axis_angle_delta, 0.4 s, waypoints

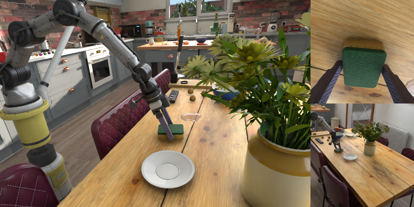R 602 92 23, 37 9 -93, -23 97 0, 73. Camera 758 -487 389, -32 87 -39, 95 32 -6

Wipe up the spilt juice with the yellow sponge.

position: 0.0 0.0 0.0; gripper: 4.2
